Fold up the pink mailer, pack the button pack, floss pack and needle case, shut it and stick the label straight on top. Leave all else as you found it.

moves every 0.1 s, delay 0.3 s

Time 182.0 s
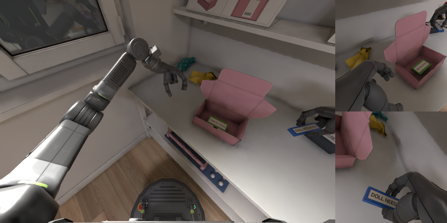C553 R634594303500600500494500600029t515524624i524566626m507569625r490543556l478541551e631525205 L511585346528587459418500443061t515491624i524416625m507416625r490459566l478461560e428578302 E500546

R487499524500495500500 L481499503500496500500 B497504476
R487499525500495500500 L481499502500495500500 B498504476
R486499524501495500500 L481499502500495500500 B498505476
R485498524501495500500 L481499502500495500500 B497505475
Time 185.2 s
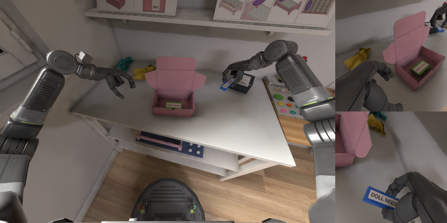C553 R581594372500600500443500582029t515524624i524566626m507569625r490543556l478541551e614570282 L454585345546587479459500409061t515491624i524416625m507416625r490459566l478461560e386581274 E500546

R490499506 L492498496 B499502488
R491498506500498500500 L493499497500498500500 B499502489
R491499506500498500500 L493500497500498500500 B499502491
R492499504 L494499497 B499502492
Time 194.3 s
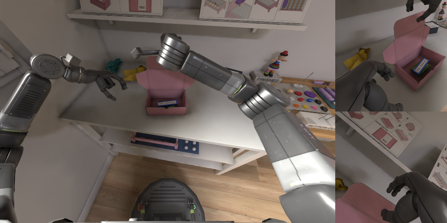C553 R500559373499582557498443582037t515521624i524572626m507572625r490540566l478539559e573563306 L447585342547587483466500406061t515491624i524416625m507416625r490459566l478461560e381580268 E500546

R502512500500501501500t499505500i500494500m500495500
R501508499501501501500t500505500i500494500m500495500
R501502499502500500500t500505500i500494500m500494500
R501499498502500500500t500505500i500494500m500494500
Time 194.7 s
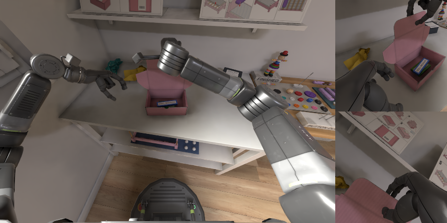C553 R500564373499582557498443582026t515525624i524566626m507567625r490540566l478539559e573565306 L447585342547587483466500406061t515491624i524416625m507416625r490459566l478461560e381580268 E500546

R501499498502500500500t500505500i500493500m500494500
Rt500505500i500493500m500494500
R501499499502500500500t500505500i500493500m500494500
Rt500500499i499498499m500494500
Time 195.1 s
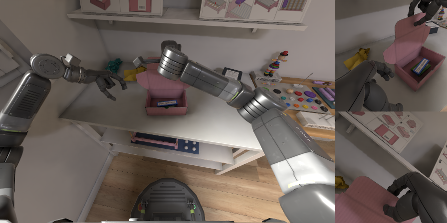C553 R500565373499581559499441581013t515532625i524559626m507560626r490540566l478539559e574567305 L447585342547587483466500406061t515491624i524416625m507416625r490459566l478461560e381580268 E500546

R502500499502500500500t500505498i498494498m500499499
R502501497505500500500t501512496i498491496m499498497r500500498l501500498
R502502495507500500500t502520494i498492496m499496496r500500497
R502502494508500500500t503521494i499494497m499496498r500500497l501500497
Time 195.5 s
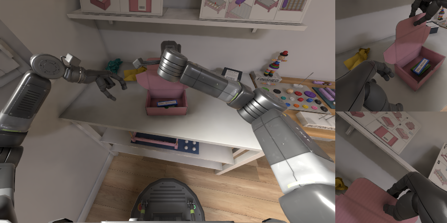C553 R500565373499579561499439579008t515531625i524556627m507552626r490540566l478539559e574567305 L447585342547587483466500406061t515491624i524416625m507416625r490459566l478461560e381580268 E500546

R502502493510500500500t503519494i499494497r500500497e505506497
R501504490513500500500t503518495i499495497m500499500r500500497l501500498e507508496
R501505487515500500500i498495497r500500497l500500498
R501507486516500500500
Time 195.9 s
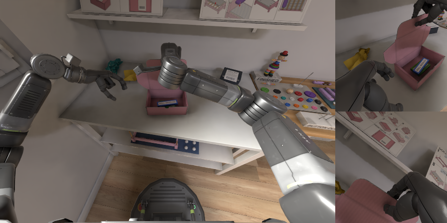C553 R500565371499572569499431572004t514532625i524552626m505549623r490540562l479539556e576570304 L447585342547587483466500406061t515491624i524416625m507416625r490459566l478461560e381580268 E500546

R501508486516500500500i498495497r500501497l500500498
R501509488515500500500
R501511490514500500500t503517494i499494497m500498499r500501498l500501498
R501512491513500500500
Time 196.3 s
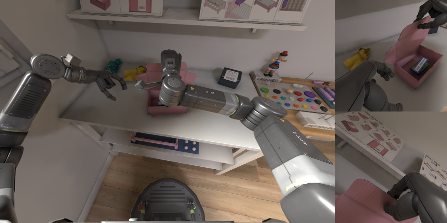C553 R500566367499558581499419558003t514533625i523552626m506550623r490540560l479539554e578574303 L447585343547587483466500406061t515491624i524416625m507416625r490459566l478461560e381580268 E500546

R501512491512500500500i500496497m500497498r499501499e503510495
R501512493510500500500
R501511495508500500500t502513496i499497498m499494497r500501499l500501499
R500512496506500500500t501509497m499491495r500501499
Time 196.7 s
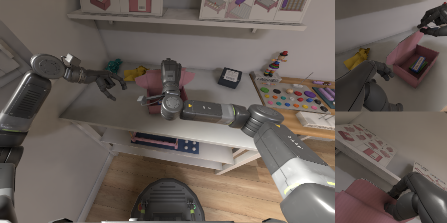C553 R500570363499542591500409542000t515535624i523550626m506551623r490541557l479540552e579580300 L447585343547587483466500406061t515491624i524416625m507416625r490459566l478461560e381580268 E500546

R500513497504500500500
R500511498t502506498i498493497r500501499l500501499
R500508500
Rm499489495
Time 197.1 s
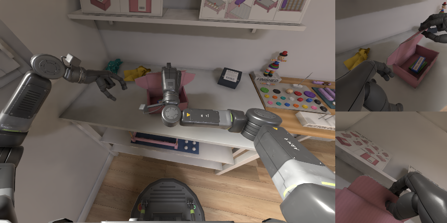C553 R500573361499531595500405531000t515541622i524553626m506555624r490542556l478541551e580584299 L446585343547587483466500406061t515491624i524416625m507416625r490459566l478461560e381580268 E500546

Rm499489495
hold
hold
hold
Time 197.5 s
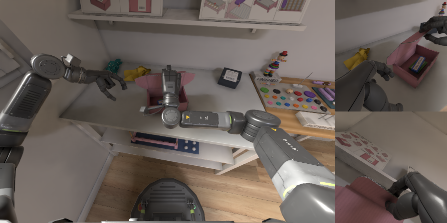C553 R500574361499530595500405530000t515540623i524553625m506554624r490543556l478542550e580584298 L446585343547587483466500406061t515491624i524416625m507416625r490459566l478461560e381580268 E500546

R500507500t502505499i499495499m500492496 Lt500498500i500503500m500502500
R500510498t501502500i500498500m500497499 Lt500492500i500508500m500508500
R500512497498499499500t500499500i500500499m500501500 Lt500488500i500512500m500512500
R500512498497499499500i500501499 Lt500489500i500512500m500512500
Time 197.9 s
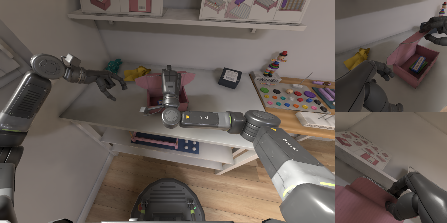C553 R500574361499530595500405530000t515539623i523552625m505553624r490543556l478542550e580584298 L446585343547587483466500406061t515491624i524416625m507416625r490459566l478461560e381580268 E500546

R500511498497500500500t500498499i499501499m500501499 Lt500491500i500505500m500505500
R500511497497500500500t500497500i499501500m500501500 Lt500497500i500504500m500504500
R499511498496500500500t500494500i499504499m500504500r500500501l500500501 Lt500497500
R500512500495500500500t500490501i500512499m500510500r500499504l500498504e499501500 Lt500498499m500503499
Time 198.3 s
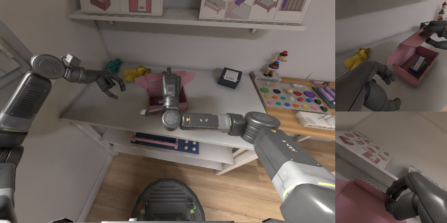C553 R500578360499532595499405532003t515538623i524556626m505556624r490543556l478542550e580586297 L446585343547587483466500406036t515479624i524429625m507429625r490459566l478461560e381580268 E500546

R500512501495500500500i500510498m501510500r500497505l501498506 Lt501490498i499505499m499506498r500500498l501500498
R500509500495500500500i500507498m501507500r500498506l501499503 Lt500498500i499501500m500501500r500501500l501500500
R500495496i500501499r500500504l501498503 Lt500495500i499503500m500502500r500500499l500500499
R500478491497499500500t501499501i500498500m501498500r500500504l501499503 L501498500500499499500t499504501i500498501m500497501r500500501l500500501
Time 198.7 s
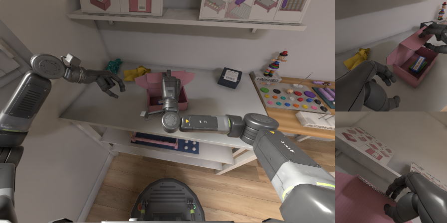C553 R500582359499537593500407537022t514530623i524568626m505567625r490542558l478541553e580587297 L446585343547587483466500406028t515475624i524432625m507432625r490459566l478461560e381580268 E500546

R501472489495499500500i500496500m501496500r500500502e501487506 L501497507499494495500
R501474489492500500500i500496500m500495500r500500502l500500502e499486507 L501496514498489490500
R501477490490500500500i500496500m500495500e496487507 L502496519497486487500
R502479490490500500500i500497501l500500501e497488506 L502496520497486487500
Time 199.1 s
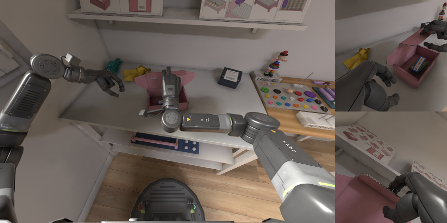C553 R500577357499543590499410543030t515527624i524571625m507572625r490540565l479539558e580585297 L447585344550585484469500405026t515473624i523433626m506432625r490460566l479461559e381581268 E500546

R508482491489499501500m500497500 L502496518498487488500
R516485493488497503500 L502497515499489490500
R529492496487495506500 L502498512499492493500
R540497499486493509500m499500500e547495482 L502499509500495495500
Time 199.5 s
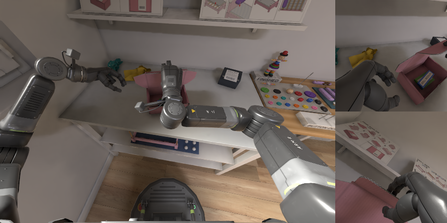C553 R501569353498556583499417556026t515527625i524567625m507568626r490540566l479539559e580580300 L448583352567574492488500401028t515474624i523432626m506431625r490460566l479461560e383584268 E500546

R546500500485492510500e555493475 L502500508500496497500
R547499500485492510500m500501500e555490470 L502500508500496497500
R546500500485492510500e553488465 L501499508500496497500
R545501500485492511500e549486461 L501500507500496497500
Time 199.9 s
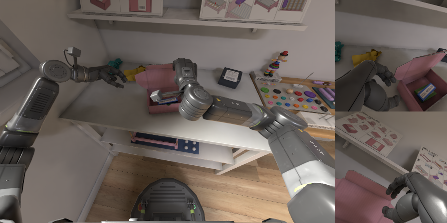C553 R512568352487568572502428569025t515527625i524567626m506566625r490540566l479539559e591578296 L448583357573568497496500400028t515474624i523432626m506431625r490460566l479461560e384585268 E500546

R545501500484492511500e546482459 L502500508501496497500
R544501501485492510500e539480460 L502501508501496497500
R542502502485492511500 L501501508500496497500
R536505505486494512500 L502501508500497497500
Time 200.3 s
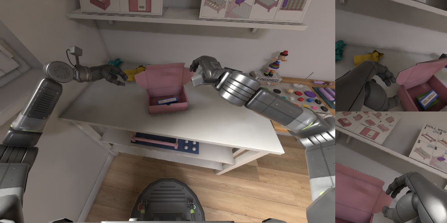C553 R530569351468579553502445583026t515527625i524567626m506567626r490540566l479539559e613573282 L448583360576565501501500400028t515474624i523432626m506431625r490460566l479461560e385587269 E500546

R522511513487497514500 L504502508500497497500
R508518522488500515500 L505504509500496498500
R500522526488502516500 L505505509500495498500
R498524526489503516500 L506505509501496498500
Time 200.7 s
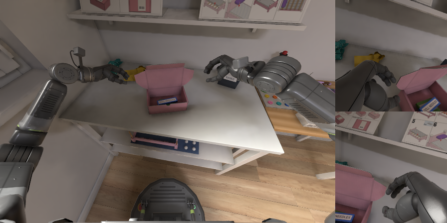C553 R546571353451581533501463593026t515527625i524567626m506567626r490540566l479539559e626566267 L449584365579561505506500400028t515474624i523432626m506431625r490460566l479461560e387588271 E500546

R499523525489503516500 L506505508501496499500
R499523525489503516500 L506504508500496499500
R499522525489503516500 L506504508500496498500
R499521523490503515500 L505504508501496498500
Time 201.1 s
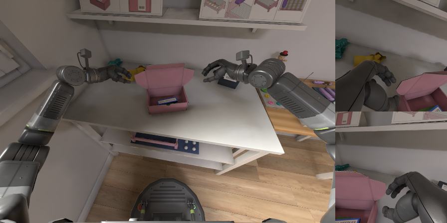C553 R546580363434572521510481598026t515527625i524567626m506567626r490540566l479539559e624570269 L452586369580559510512500401028t515474624i523432626m506431625r490460566l479461560e390590272 E500546

R500514515494502510500 L503503505
R500504505498501504500
hold
hold
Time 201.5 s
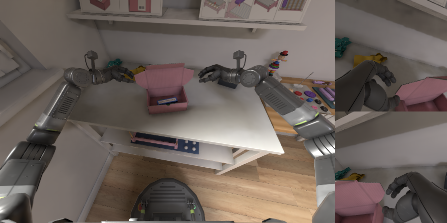C553 R545588373420558514516499599026t515527625i524567626m506567626r490540566l479539559e618576274 L454588372581557515518500402028t515474624i523432626m506431625r490460566l479461560e392592273 E500546

hold
hold
hold
R499498499 L499499500
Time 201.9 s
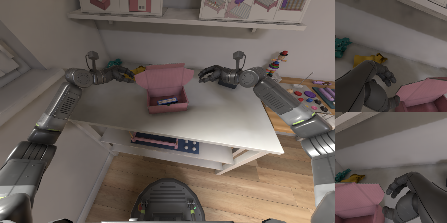C553 R545589374419557514516500599026t515527625i524567626m506567626r490540566l479539559e617577275 L454588373581557515518500402028t515474624i523432626m506431625r490460566l479461560e393593273 E500546

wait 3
R499499498
R499499497 B501498502
R499499496500501500500 B502495504
R500499494 L500499498500501500500 B503493506
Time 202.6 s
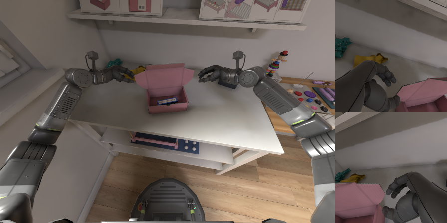C553 R545589374419557514516500599026t515527625i524567626m506567626r490540566l479539559e617577275 L454589373581557515518500402028t515474624i523432626m506431625r490460566l479461560e393592274 E500546

R501500493500502500500 L500499498500502500500 B504491507
R500499492500502500500 L499499498500502500500 B505489509
R499498491500502500500 L499498498500502500500 B505488510
R499499490500502500500e506497494 L499498497500502500500 B505487511
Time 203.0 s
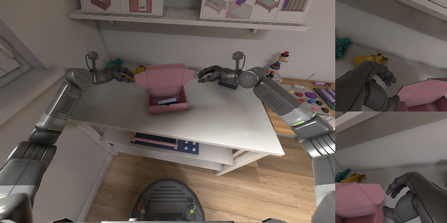C553 R544589372419557514517500598026t515527625i524567626m506567626r490540566l479539559e618577274 L454589373581557514517500402028t515474624i523432626m506431625r490460566l479461560e393592274 E500546

R498499488500502500500 L498498497500502500500 B506486512
R498498488500502500500 L498499497500503500500 B506486512
R498499490500502500500 L499499498 B506486512
R498499490500503500500 L499499497500502500500 B506486511
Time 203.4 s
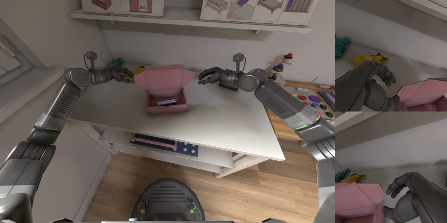C553 R544589369420557517520500598026t515527625i524567626m506567626r490540566l479539559e620577271 L453588372581557512514500401028t515474624i523432626m506431625r490460566l479461560e392592273 E500546

R498499490 L499499497500502500500 B506487511
R499499491500502500500 L498499498500502500500 B505489510
R498499493 L498499498500502500500 B504491508
R498498494500501500500 B503492506
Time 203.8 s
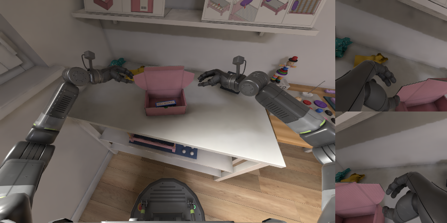C553 R543589365420557520524500597026t515527625i524567626m506567626r490540566l479539559e622577269 L453588371581557509511500401028t515474624i523432626m506431625r490460566l479461560e392592273 E500546

R498498495 L499499498500501500500 B502494504
R499499496 B501497503
hold
hold
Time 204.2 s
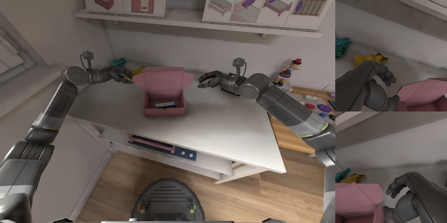C553 R542589362421557521526500597026t515527625i524567626m506567626r490540566l479539559e623577267 L452588371582557507509500400028t515474624i523432626m506431625r490460566l479461560e392592273 E500546

hold
hold
hold
R500499512500496500500
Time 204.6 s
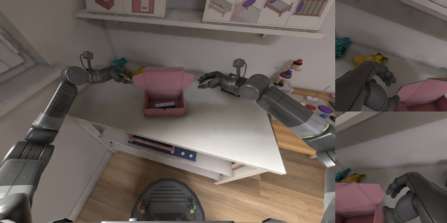C553 R542589361421557521526500597026t515527625i524567626m506567626r490540566l479539559e623577267 L452588370582557507508500400028t515474624i523432626m506431625r490460566l479461560e392592273 E500546

R498498525500492500500
R495498530500491500500
R494498525501493500500
R496498514501496500500
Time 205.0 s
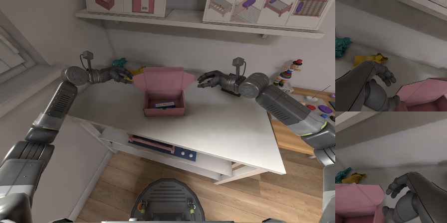C553 R542589365420557518522500597026t515527625i524567626m506567626r490540566l479539559e622577268 L452588371582557507508500400028t515474624i523432626m506431625r490460566l479461560e392592274 E500546

hold
hold
R500499498
hold
